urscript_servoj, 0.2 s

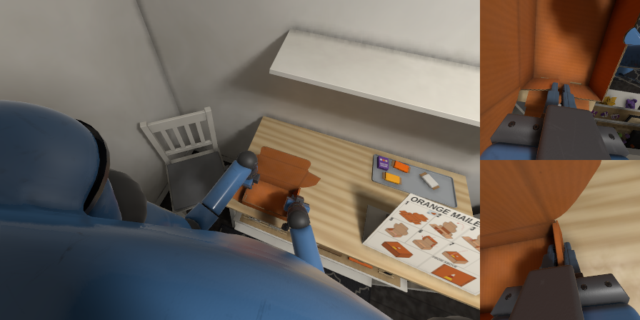R joints -25 -16 97 -21 -46 36, 442 -109 39, 64 1 -77, 0 -100 -2, 18. L joints -15 -1 98 5 -94 -76, 418 108 68, 2 -9 -100, -100 2 -2, 10. Torso joints 787. Base. Camera 88 25 900, 46 18 -87, 37 -93 0
servoj([-0.4394, -0.2767, 1.6934, -0.3669, -0.8086, 0.6199]) # right
rq_move(205) # right
servoj([-0.2569, -0.0241, 1.7054, 0.0801, -1.6447, -1.3273]) # left
rq_move(227) # left
set_torso([0.787])
set_base([0.000, 0.000, 0.0000])

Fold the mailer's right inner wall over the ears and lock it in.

servoj([-0.4317, -0.2654, 1.6937, -0.3730, -0.8400, 0.6191]) # right
rq_move(229) # right
servoj([-0.2546, -0.0241, 1.6710, 0.0823, -1.6277, -1.3253]) # left
rq_move(213) # left
set_base([0.000, 0.000, -0.0003])
